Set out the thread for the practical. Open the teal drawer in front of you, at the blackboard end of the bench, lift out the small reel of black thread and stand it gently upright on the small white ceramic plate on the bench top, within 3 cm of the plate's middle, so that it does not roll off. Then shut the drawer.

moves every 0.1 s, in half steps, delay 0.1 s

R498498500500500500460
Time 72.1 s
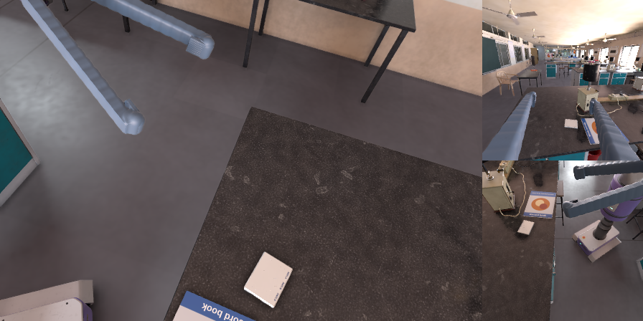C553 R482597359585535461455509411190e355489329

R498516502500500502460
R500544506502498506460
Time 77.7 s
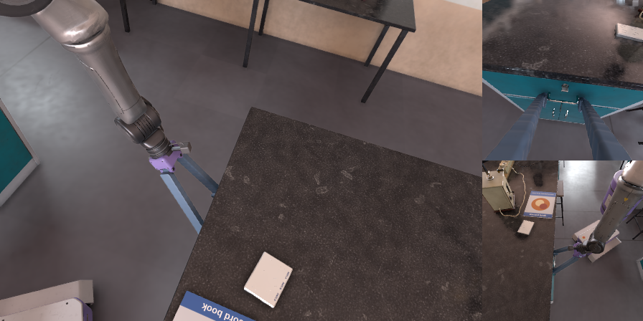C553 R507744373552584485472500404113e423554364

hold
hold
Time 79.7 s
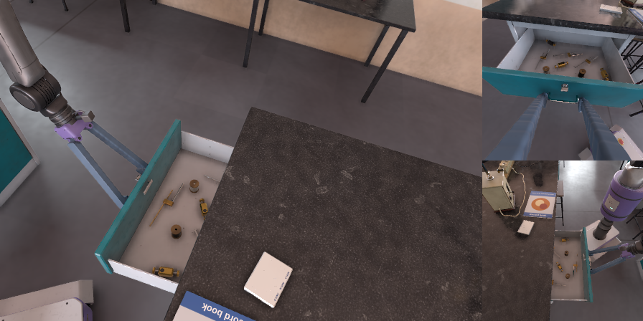C553 R437743393553583485472501404112e377548393

R451504511
R474504504
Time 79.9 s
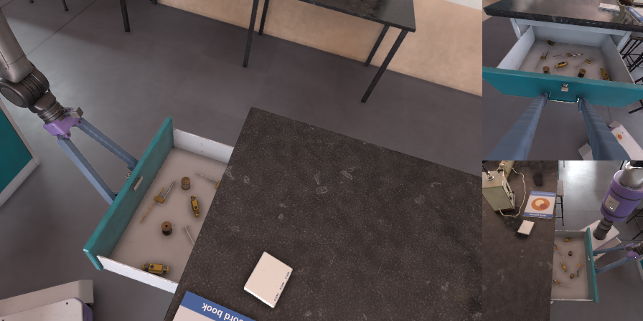C553 R431743395553583485471501404112e370548395

hold
hold
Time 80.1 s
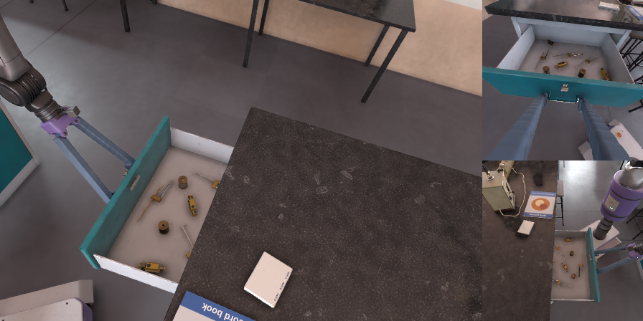C553 R429743396553584485472501404112e368548396

R496504498
R496504498498498500520
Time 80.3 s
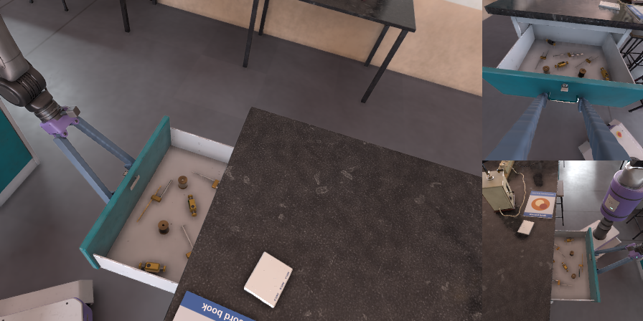C553 R429743396552584485472501404112e369548396

hold
hold
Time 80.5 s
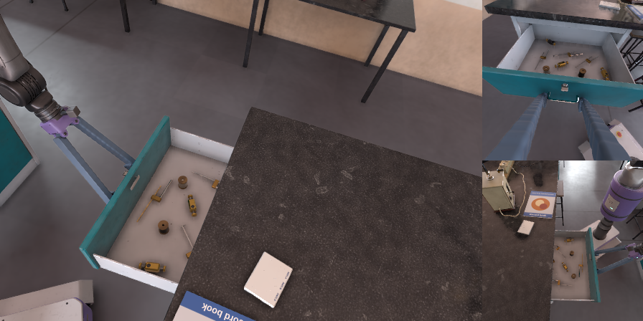C553 R429744395552584485472501404121e369548396

hold
hold
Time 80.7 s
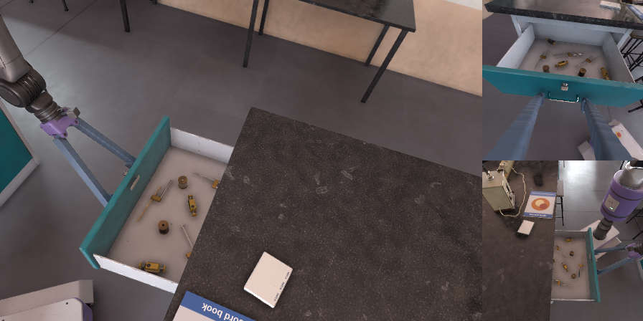C553 R429744395552584485472500404132e368549396

hold
R490466503
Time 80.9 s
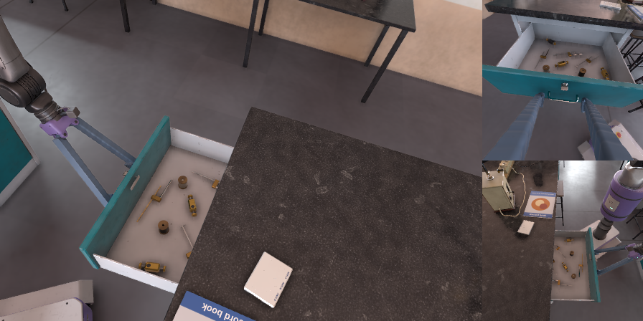C553 R429744395552584485472500404132e368549396

R480434503500500502500
R480408499500500504500
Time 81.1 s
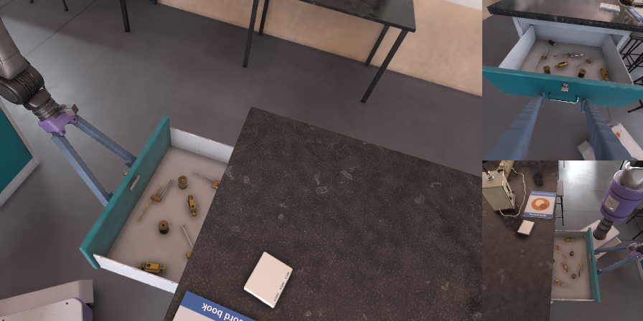C553 R427740396552584485473500404132e367546395

R488400497500500506500
R497400490500500506500
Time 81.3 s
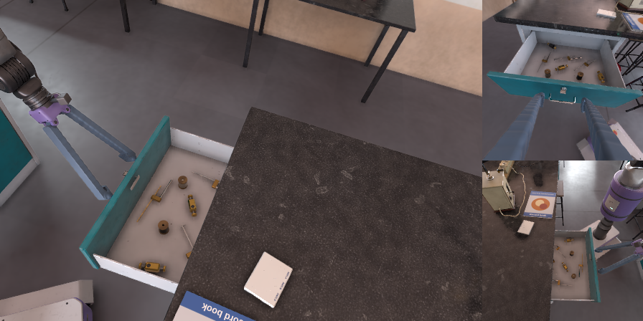C553 R425730396551585486473500404132e365537390

R505402484500502506460
R519418477500502504460
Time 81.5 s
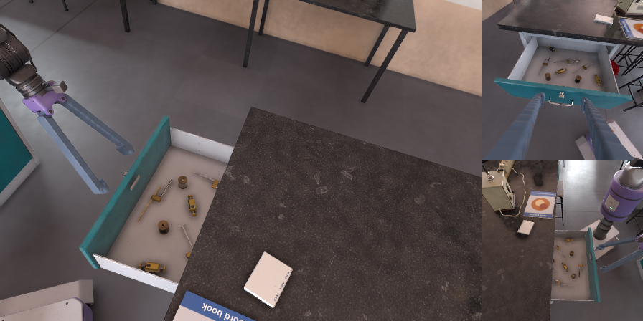C553 R425719395549586487473501404132e364527382

R536436468500500504460
R553456457498500502460
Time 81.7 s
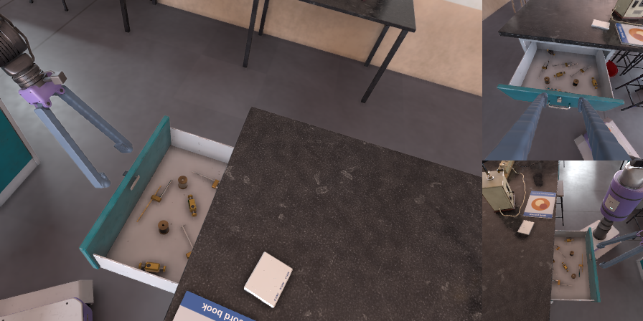C553 R428711392548587487473501404098e364518373

R565470450498500500467
R575488443
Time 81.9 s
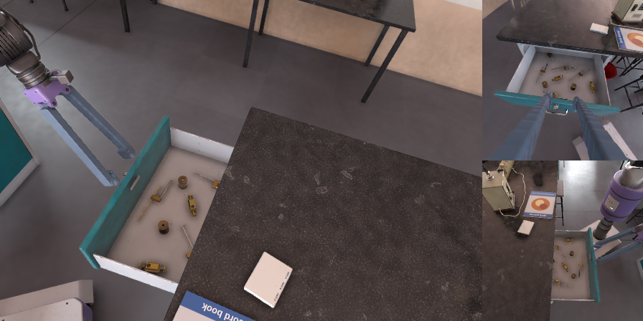C553 R434707387547588488473500404062e368514366

R578500439
R575516443
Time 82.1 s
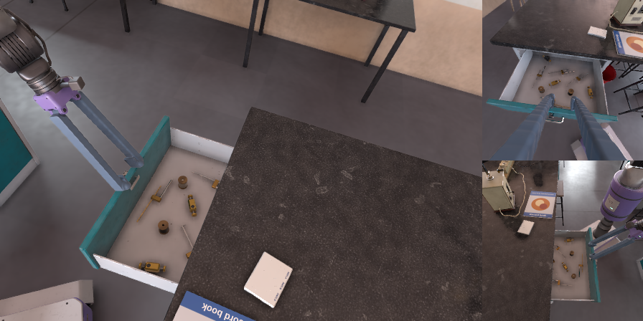C553 R443706381546588488474500404058e374512361

R565530450
R553550457
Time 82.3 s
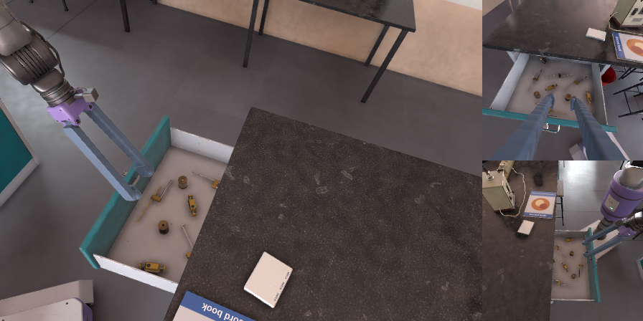C553 R451709375546588487473500404058e381513358

R544566461500498496500
R534580466
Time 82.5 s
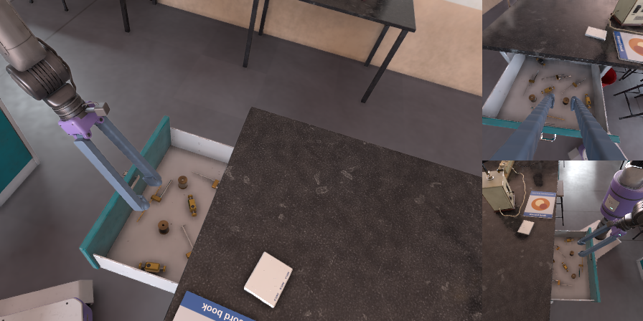C553 R457715370546588487473500404058e388517359

R526586468500498498500
R520582475
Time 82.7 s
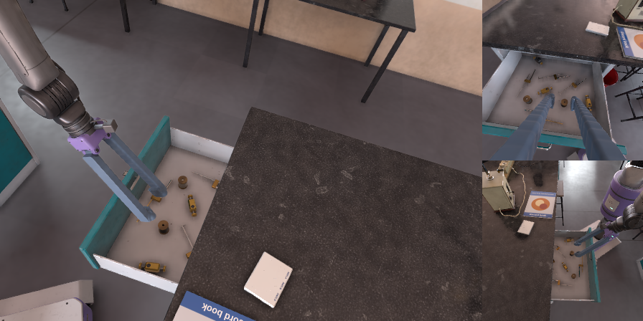C553 R460725366547587487474500403058e395524362

R517568479
R509536489
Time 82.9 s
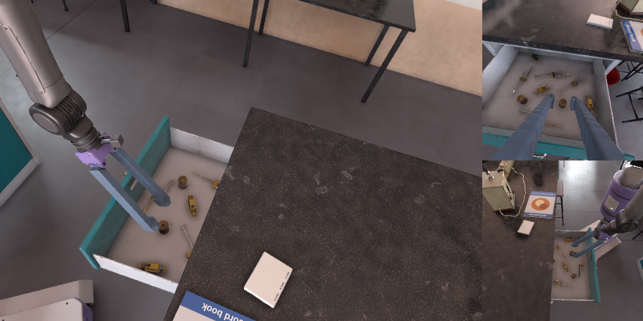C553 R463734364547588487474500403058e402532365

hold
hold
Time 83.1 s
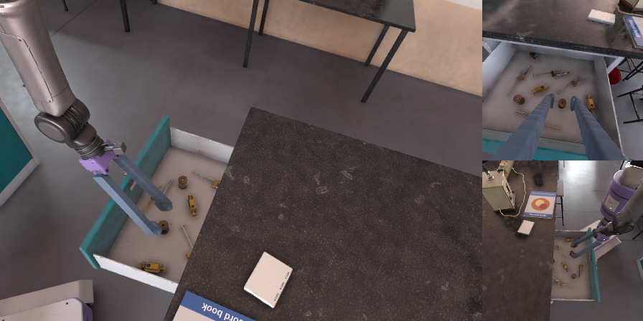C553 R464737363547587487474500403058e405537366

hold
R504520498
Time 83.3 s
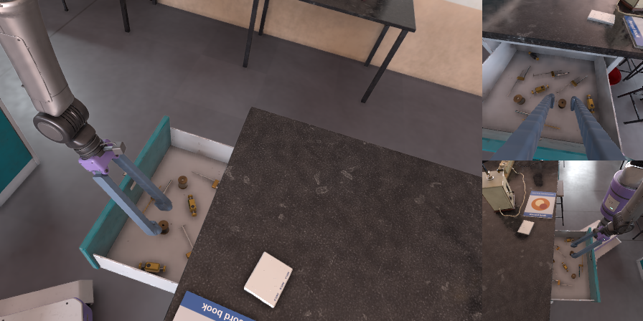C553 R463737363547587488475500403058e405537367

R510540495
R514546495
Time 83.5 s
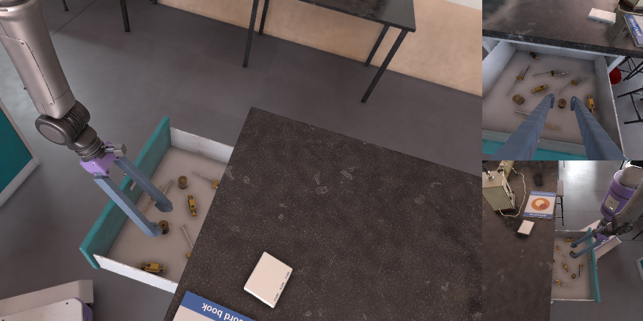C553 R464740362547587487474500403058e407539367

R512538497
R506530498
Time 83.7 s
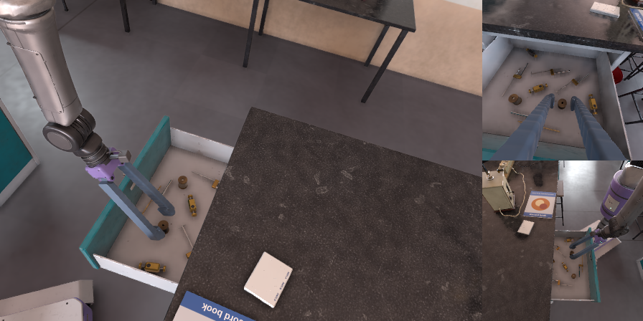C553 R466745362547587487474500403058e410544369

R504522498
R502510498
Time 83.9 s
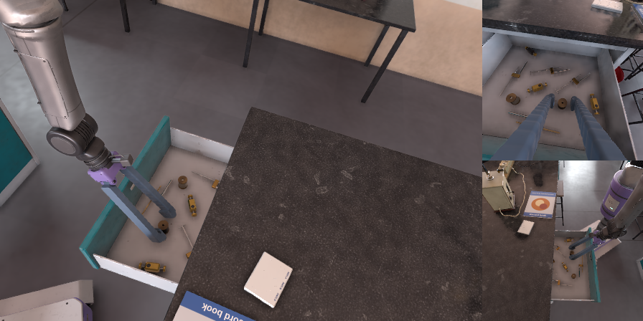C553 R466748362547587487474500403058e412547370

R500500500
hold
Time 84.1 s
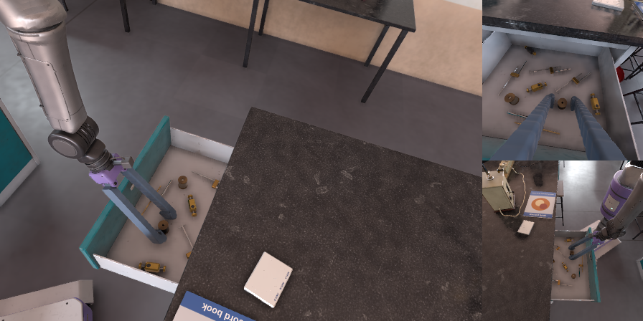C553 R467749362547587487475500403058e413549371

R500496500500500500460
R500496500500500500460
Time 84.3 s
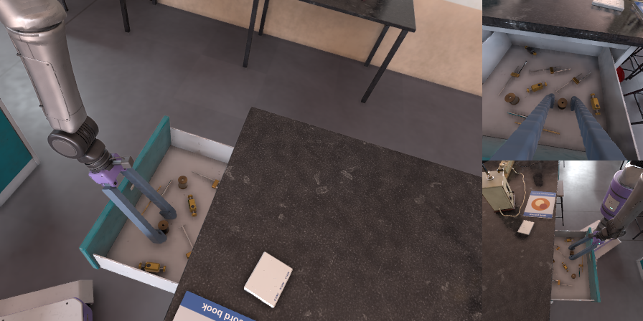C553 R467749362547587487475500403058e413549371

R500496500500500500460
hold
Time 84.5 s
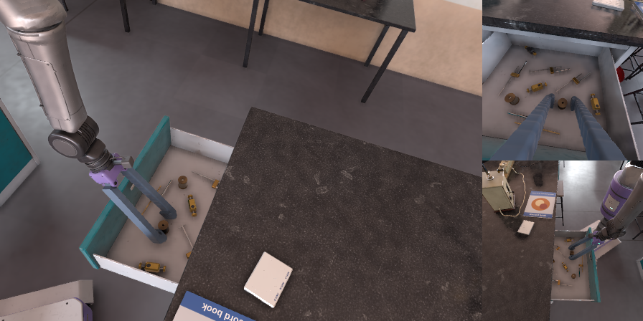C553 R467749362547587487475500403058e413549370

hold
hold
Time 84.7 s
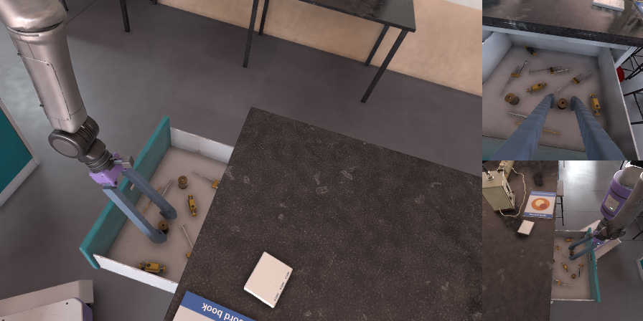C553 R467749362547587487475500403055e413549370

R498498500500500500460
R498498500500500500490
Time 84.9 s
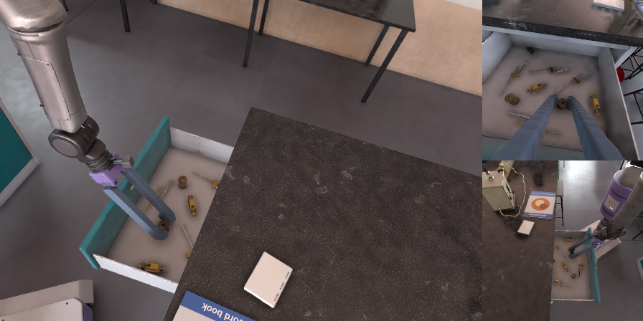C553 R467749362547587487475500403032e413549370

R498498500500498500490
R498498498500498500490
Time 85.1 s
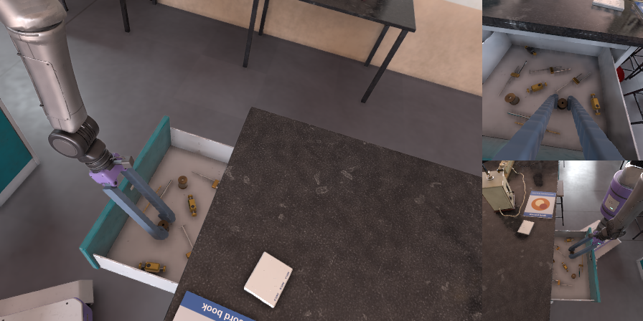C553 R467749362547587487475500403031e413549370

hold
hold
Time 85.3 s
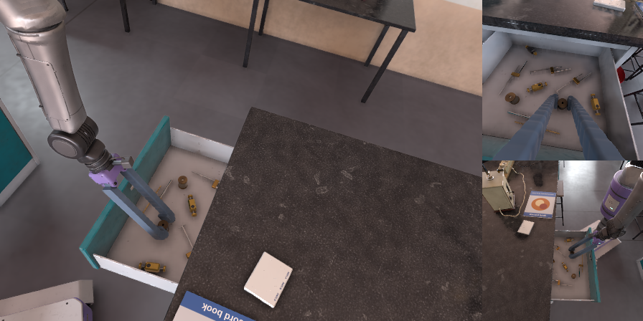C553 R467749362547587488476500403031e413549370

R500498500
hold
hold
